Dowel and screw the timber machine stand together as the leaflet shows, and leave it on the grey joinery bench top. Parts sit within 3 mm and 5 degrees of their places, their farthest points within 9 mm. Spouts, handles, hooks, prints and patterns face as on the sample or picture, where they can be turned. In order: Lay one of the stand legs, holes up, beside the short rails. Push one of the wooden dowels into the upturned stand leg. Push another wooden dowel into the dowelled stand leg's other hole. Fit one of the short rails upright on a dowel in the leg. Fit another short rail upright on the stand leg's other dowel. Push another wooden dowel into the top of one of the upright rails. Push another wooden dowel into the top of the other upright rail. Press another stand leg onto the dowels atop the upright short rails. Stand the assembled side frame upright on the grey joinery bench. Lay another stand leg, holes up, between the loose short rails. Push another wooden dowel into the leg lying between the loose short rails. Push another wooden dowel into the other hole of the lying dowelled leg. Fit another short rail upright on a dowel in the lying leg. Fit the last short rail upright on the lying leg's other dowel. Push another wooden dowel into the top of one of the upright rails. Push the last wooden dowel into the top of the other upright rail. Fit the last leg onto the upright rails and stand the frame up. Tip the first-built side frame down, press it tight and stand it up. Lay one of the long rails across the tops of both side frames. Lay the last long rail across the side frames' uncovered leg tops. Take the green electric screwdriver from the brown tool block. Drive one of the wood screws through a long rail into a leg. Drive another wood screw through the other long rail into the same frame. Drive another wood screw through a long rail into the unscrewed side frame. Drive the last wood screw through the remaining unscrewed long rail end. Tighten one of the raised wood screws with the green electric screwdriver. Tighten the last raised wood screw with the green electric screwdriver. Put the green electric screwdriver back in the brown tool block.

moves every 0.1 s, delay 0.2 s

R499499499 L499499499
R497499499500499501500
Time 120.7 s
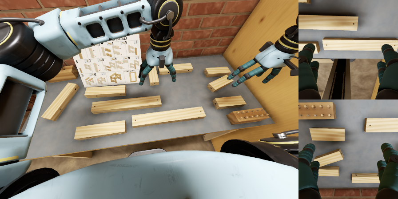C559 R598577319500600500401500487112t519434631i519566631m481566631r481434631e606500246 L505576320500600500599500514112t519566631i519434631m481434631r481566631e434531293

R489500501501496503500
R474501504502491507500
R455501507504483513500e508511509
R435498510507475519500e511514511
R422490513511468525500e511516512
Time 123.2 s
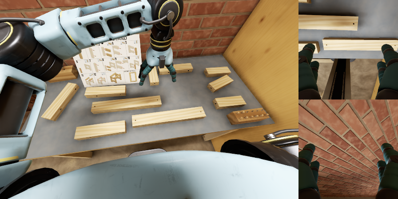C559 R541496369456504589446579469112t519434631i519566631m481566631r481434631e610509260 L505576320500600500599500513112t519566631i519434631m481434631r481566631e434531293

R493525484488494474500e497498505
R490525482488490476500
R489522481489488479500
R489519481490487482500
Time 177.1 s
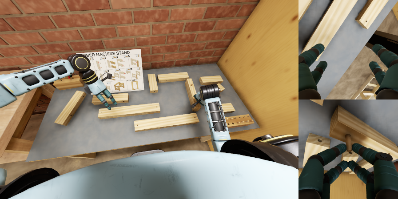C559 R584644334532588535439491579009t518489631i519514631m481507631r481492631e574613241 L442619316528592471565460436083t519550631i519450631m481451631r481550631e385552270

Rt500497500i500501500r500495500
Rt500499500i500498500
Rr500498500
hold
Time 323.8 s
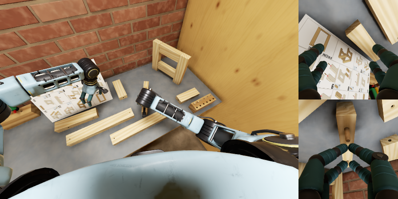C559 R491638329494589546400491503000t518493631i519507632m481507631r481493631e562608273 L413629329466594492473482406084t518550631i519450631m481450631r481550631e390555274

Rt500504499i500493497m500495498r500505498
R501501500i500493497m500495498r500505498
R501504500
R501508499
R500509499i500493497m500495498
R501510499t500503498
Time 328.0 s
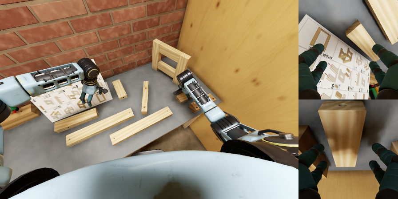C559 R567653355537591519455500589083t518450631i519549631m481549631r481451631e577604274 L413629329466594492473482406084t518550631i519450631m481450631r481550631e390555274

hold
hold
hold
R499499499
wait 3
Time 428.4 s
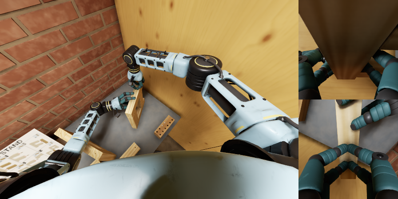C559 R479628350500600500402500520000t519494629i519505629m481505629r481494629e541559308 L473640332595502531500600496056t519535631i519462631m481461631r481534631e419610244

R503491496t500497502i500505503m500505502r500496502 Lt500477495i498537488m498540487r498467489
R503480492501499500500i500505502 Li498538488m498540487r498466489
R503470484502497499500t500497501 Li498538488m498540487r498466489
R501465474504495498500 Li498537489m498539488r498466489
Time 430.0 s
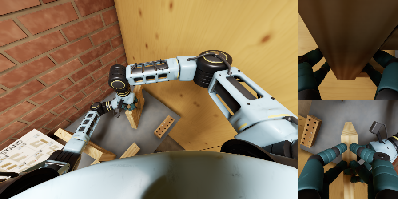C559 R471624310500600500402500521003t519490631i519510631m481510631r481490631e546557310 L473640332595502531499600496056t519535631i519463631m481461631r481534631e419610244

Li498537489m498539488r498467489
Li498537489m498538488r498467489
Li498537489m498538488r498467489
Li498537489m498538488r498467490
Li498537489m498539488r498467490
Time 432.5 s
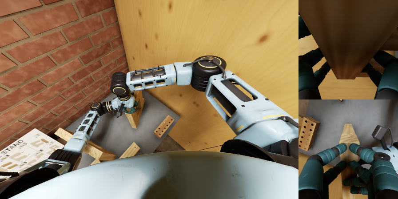C559 R470629311499600500402499521003t519490631i519509631m481509631r481490631e545561310 L472641333595502532499600496056t519536631i519463631m481462631r481534631e419610246

Lt500476495i498538489m498540487r498465489
Li498538489m498540487r498465489
Li498538489m498540487r498465489
R501511501m500501501 Li498538489m498540487r498465489
R501500501 Li498538489m498540487r498465489
R500487500500497500500t500500501 Li498538489m498540487r498465489
R500476498500492500500t500500501i500500501r500501501 Li498538489m498539488r498465489
R501467492500486501500t500489500i500511500m500511500r500489500 Li498538489m498539488r498466489
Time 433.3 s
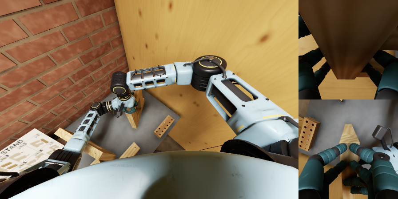C559 R470628311500600500402500520003t519490631i519510631m481510631r481491631e546560309 L473641332595502531499600496056t519535631i519463631m481462631r481534631e419610244

R502468487501481501500t500478500i500523500m500522500r500477500 Li498538489m498539488r498466489
R502470483501478501500t500468499i500533499m500532499r500467499 L502496499i498538489m498540487r498466489
R501473480501476501500t500469499i500532499m500532499r500468499e501483502 L502488499i498538489m498540487r498465489
R500475478500476500500m500522499 L501480500i498538488m498540487r498465488
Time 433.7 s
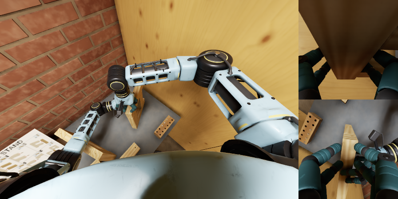C559 R470618308499600501400499503031t519476632i519523632m481523632r481478632e547556310 L473641332595502531499600496056t519536631i519463631m481462631r481534631e419610244

R501476477500476500500 L500474499500499499500t500473493i498538487m498540486r498461486
R502476476501476499500t500497500 L500471500498498497500t500469492i499541485m499543484r499456483
R502476476501476500500 L500468503493494495500t500467491i499542484m499544482r499455482
R502476477500476499500 L498467511488491493500i499542483m499545482r499454481
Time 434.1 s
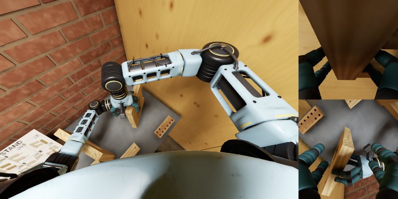C559 R470608299498600501404499471083t519450631i519549631m481549631r481451631e547550310 L473634332595502532500600495056t519538631i519465631m481464631r481536631e417610240

R503476479499476499500r500499500 L494471519485488491500t500468491i499542483m499544482r499455481
R503475481499476499500 L490478526484487490500i499542484m499544483r499455482
R503475481500476499500 L486483529483487490500i499541484m499544482r499455482
R502476481500478499500 L483487530483487490500i499541484m499544482r499455482
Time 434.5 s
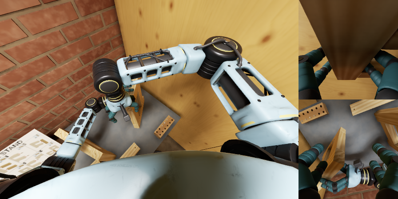C559 R471600292499600501417499444084t519450631i519550631m481550631r481450631e546546310 L471624338590500544510597479056t518538631i519465631m481464631r481536631e415610239

R502478482500480499500 L480490528482487490500i499541484m499544482r499455482e494495511
R502483485499485499500 L478492527482487490500i499541484m499544482r499455482e493495510
R502490491500491500500 L475495525482487489500i498541484m499544482r499455482e492495510
R502496495500496500500 L473498524482487489500i498541484m499544482r499455482
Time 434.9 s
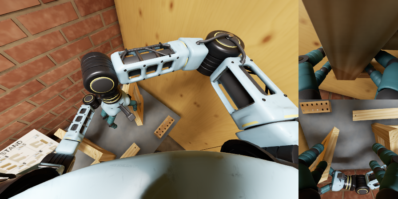C559 R471592286500600500433500425084t519450631i519550631m481550631r481450631e544543309 L464621349582501557525589462056t518538631i519465631m481464631r481536631e414609241

R502499498500499500500 L471501521482487489500i498542484m499545482r499455482
L470504519481487490500t501467491i498542483m498545482r498455481
L469508516481487489500i498542483m498545482r498454481
L470511513481487489500i498542483m498545481r498454481
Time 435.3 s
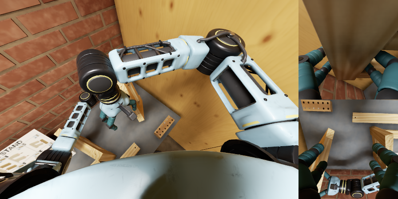C559 R471591286500600500436500423084t519450631i519550631m481550631r481450631e544542309 L455621357574504567540577451056t518538631i519466631m481464631r481536631e412607243

L470514510481487489500i498542483m498546481r498454481
L470516508481487489500i498542483m498545481r498454481
L471519507481487489500i498542483m498546481r498455481
L472521505481487488500i498542483m498546481r498455481
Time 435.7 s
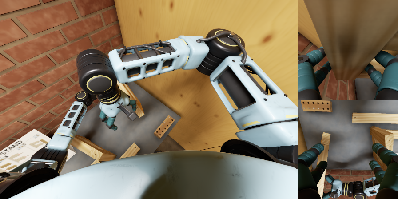C559 R471591286500600500436500423084t519450631i519550631m481550631r481450631e544542309 L442627363562513577558558443056t518538631i519466631m481464631r481536631e408605244

L473523504480488488500i498542483m498546481r498455481
L474524502480488488500i498542483m498546481r498455481
L475525501480488488500i498542483m498546481r498454481
L476526500480488488500i498542483m498546481r498455481e489489510
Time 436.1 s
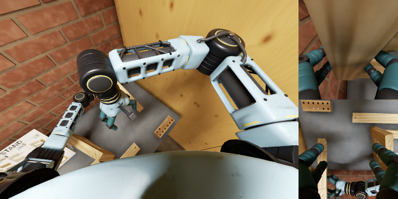C559 R471591286500600500436500423084t519450631i519550631m481550631r481450631e544542309 L433635365554522581571541442056t518538631i519466631m481464631r481536631e406604245

L477527500480488488500i498542483m498546481r498455481
L478528499480488488500i498542483m498546481r498455481
L480529498480487488500i498542483m498546481r498455481
L482528497481488489500i498542483m498546481r498455481
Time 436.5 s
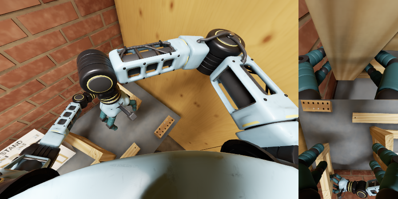C559 R471591286500600500436500423084t519450631i519550631m481550631r481450631e544542309 L424646366545535582582520447056t518538631i519465631m481463631r481536631e403601247

L485525497483490490500i498542483m498546481r498455481
L489519497487493491500i498542483m498546481r498455481
L495510497492496493500i498542484m498546482r498455482
Li498542484m498546482r498455482
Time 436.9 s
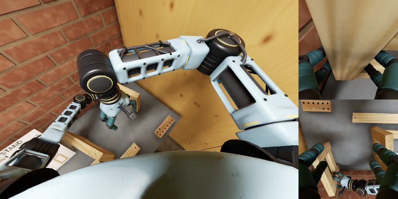C559 R471591286500600500436500423084t519450631i519550631m481550631r481450631e544542309 L417658366537548579590500457056t518538631i519465631m481463631r481535631e403599252

R502499498 Li498542484m498546482r498456482
Li498542484m498546482r498456482
Li498542484m498546482r498456482
Li498542484m498546482r498456482
Li498542484m498546482r498456482
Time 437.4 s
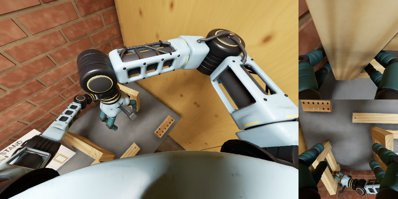C559 R471591286500600500436500423084t519450631i519550631m481550631r481450631e544542309 L416659366537550579591498459056t518538631i519465631m481463631r481535631e403598253

R502499497 Li498542484m498546482r498456482
Li498542484m498546482r498456482
Li498542484m498546482r498456482
Li498542484m498546482r498456482
Li498542484m498546482r498456482
Li498542484m498546482r498456482
Li498542484m498546482r498456482
L504498497i498542484m498546482r498456482
L508500496499501498500i498542484m498546482r498456482
L510502495i498542484m498546482r498456482
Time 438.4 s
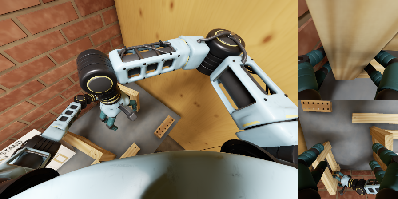C559 R472591285500600500436500423084t519450631i519550631m481550631r481450631e544542309 L416660366537550579591498459056t518538631i519465631m481463631r481535631e403598253

L511503495499502498500i498542484m498546482r498456482
L511503495499502498500i498542484m498546482r498456482
L510502495i498542484m498546482r498456482
L508500495i498542484m498546482r498456482
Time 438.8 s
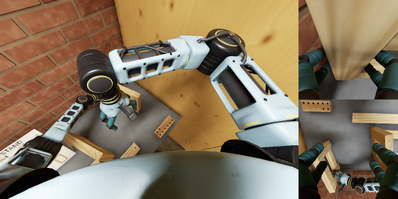C559 R472591285500600500436500423084t519450631i519550631m481550631r481450631e544542309 L420662365537550578590500457056t518538631i519465631m481463631r481535631e405600253

L504498496498500495500i498542484m498546482r498456482
Li498542484m498546482r498456482
L501496498497500495500i498542484m498546482r498456482
Li498542484m498546482r498456482
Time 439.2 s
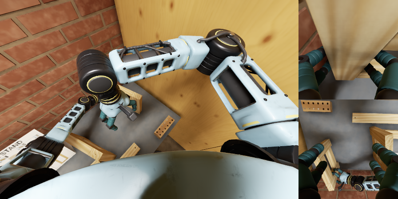C559 R471591285500600500436500423084t519450631i519550631m481550631r481450631e544542309 L421663364538550578590500456056t518538631i519465631m481463631r481535631e405600252

Li498542484m498546482r498456482
Li497542484m498546482r498456482
Li497542484m498546482r498456482
L501496497499500495500i497542484m498546482r498456482
L500498498i497542484m498546482r497456482
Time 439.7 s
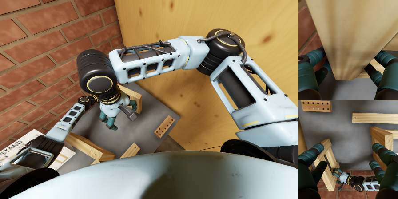C559 R471591285500600500436500423084t519450631i519550631m481550631r481450631e544542309 L421663364538551577590499456056t518538631i519465631m481463631r481535631e405600253

L500499498i497542484m497546482r497456482
L500500499i497542484m497546482r497456482
L500501499i497542484m497546482r497456482
L500501499i497542484m497546482r497456482
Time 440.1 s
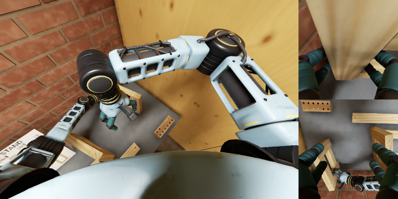C559 R471591285500600500436500423084t519450631i519550631m481550631r481450631e544542309 L421663364539550578590498456056t518538631i519465631m481463631r481535631e406600253

L499502498498500497500i497542484m497546482r497456482
L498503498i497542484m497546482r497456482
L497504497i497542484m497546482r497456482
L496505497i497542484m497546482r497456482
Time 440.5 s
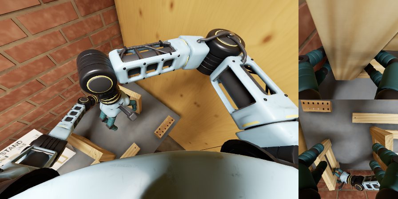C559 R471591285500600500436500423084t519450631i519550631m481550631r481450631e544542309 L420665365539550577590498456056t518538631i519465631m481463631r481535631e408600255

L495507497i497542484m497546482r497456482
L495508498i497542484m497545482r497456482
L495509497t501468491i497542483m497545482r497456482
Lt501469492i497542484m497544483r497457483
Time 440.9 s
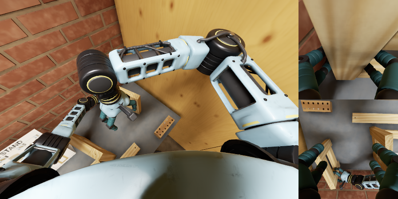C559 R471591285500600500436500423084t519450631i519550631m481550631r481450631e544542309 L418668365539550577590497456056t518537631i519465631m481463631r481536631e411600258

L499502497i497541485m497544484r497458484
Lt500471493i497540485m497543484r497459484
Li497540486m497542485r497459485
Lt500472493i497539486m497542485r497460485
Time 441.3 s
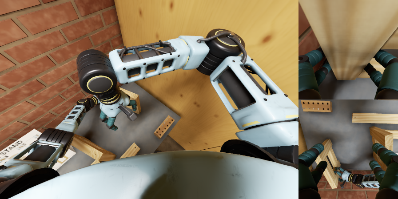C559 R471591285500600500436500423084t519450631i519550631m481550631r481450631e544542309 L417670365540550577590495456056t519537631i519464631m481463631r481535631e413599261

L501499498i497539486m497541485r497460485
L500494498i497539487m497541486r497460486
L500489498i497539487m497541486r497460486
L500483498i497539487m497541486r497460486
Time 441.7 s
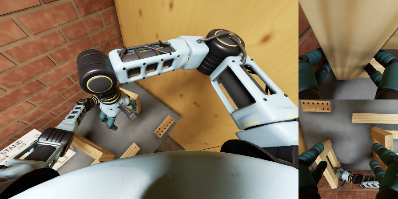C559 R471591286500600500436500423084t519450631i519550631m481550631r481450631e543542310 L417670365540550577590495457056t519537631i519464631m481463631r481536631e413599262

L502480498i497539486m497542485r497460485
L502478498t500471493i497540486m497543485r497459485
L503480497i497540485m497544484r497459484
L503484497t500470492i497541485m497544484r497459484
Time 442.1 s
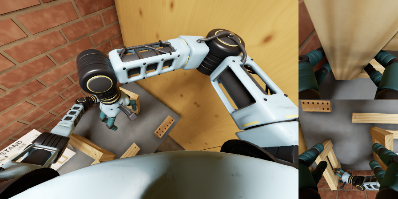C559 R471591285500600500436500423084t519450631i519550631m481550631r481450631e544542309 L417666364539551577590497456056t519537631i519465631m481462631r481535631e409600257

Lt501469492i497541484m497545483r497458483
Li497541484m497545483r497458483
L501496498i497541484m497545483r497458483
Li497541485m497545483r497458483
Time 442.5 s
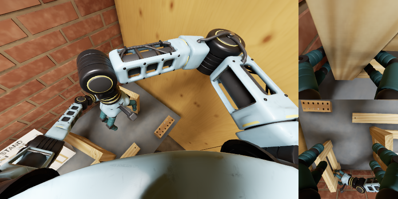C559 R472591285500600500436500423084t519450631i519550631m481550631r481450631e544542309 L417663365538551577590499456056t518537631i519465631m481462631r481535631e405600254

Li497541485m497545483r497458483
Li497541485m497545483r497458483
L502495497i497541485m497545483r497458483
L506495497499500497500i497541485m497545483r497458483
L510495496i497541485m497545483r497458483
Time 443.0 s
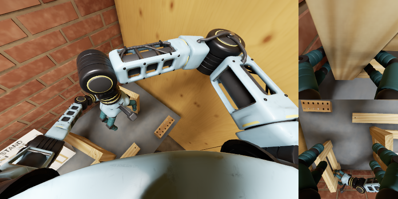C559 R472591285500600500436500423084t519450631i519550631m481550631r481450631e544542309 L417663365539550577590499456056t518537631i519465631m481462631r481535631e405600254

L513496496500501498500i497541485m497545483r497458483e499500499
L514495496500501498500i497541485m497545483r497458483e499500499
L510495497500500498500i497541485m497545483r497458483e499499500
Li497541485m497545483r497458483e500499501
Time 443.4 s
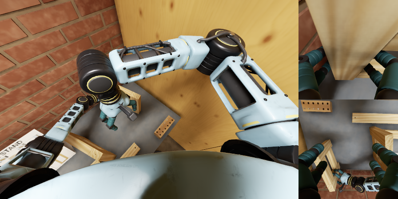C559 R472591285500600500436500423084t519450631i519550631m481550631r481450631e544542309 L420662364538550578590501455056t518537631i519465631m481462631r481535631e405600252

Li497541485m497545483r497458483
Li497541485m497545483r497458483
Li497541485m497545483r497458483
L502497497i497541485m497545483r497458483
L502498497i497541485m497545483r497458483
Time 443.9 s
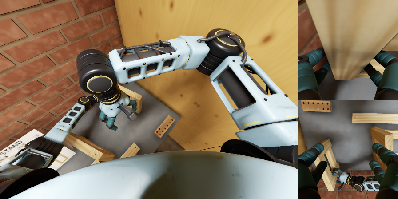C559 R471591285500600500436500423084t519450631i519550631m481550631r481450631e544542309 L421662364538550578590502456056t518537631i519465631m481462631r481535631e405600252

L501500497i497541485m497545483r497458483
L499502497i497541485m497545483r497458483
L498504498i497541485m497545484r497458483
L496506498i497541485m497545484r497458483
L496507499i497541485m497545484r497458483
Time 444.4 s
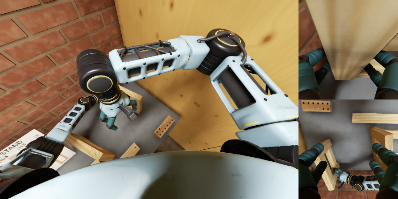C559 R471591285500600500436500423084t519450631i519550631m481550631r481450631e544542309 L421663364538550578590501456056t518537631i519465631m481462631r481535631e405600252

L494508499i497541485m497544484r497459483
L494509499t500470493i497541485m497544484r497459484
L493510499i497540485m497544484r497459484
L494509499t500471493i497540486m497543485r497460485
